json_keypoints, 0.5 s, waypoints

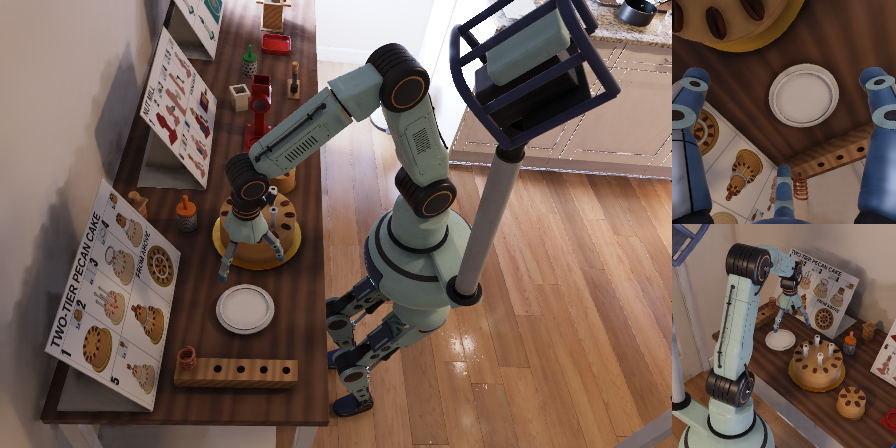R 425 71 156, 0 -1 -100, -25 97 -1, 142, tips 0 -81 147, 71 41 147, -71 41 147. Base. Camera 545 846 1181, -26 -61 -75, -96 24 14
{"arm": {"points": [425.4, 73.2, 276.1, 445.5, -6.9, 157.2, 404.3, 149.8, 155.0], "thumb": [0.0, -80.8, 147.2], "index": [70.9, 41.1, 146.6], "middle": [-71.3, 41.3, 146.6]}, "base": [0.0, 0.0, 0.000]}

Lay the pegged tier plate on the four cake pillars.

{"arm": {"points": [432.5, 132.1, 180.8, 452.9, 52.9, 61.3, 411.6, 209.6, 60.4], "thumb": [0.0, -81.8, 146.2], "index": [71.2, 41.1, 146.0], "middle": [-70.7, 41.3, 146.0]}}
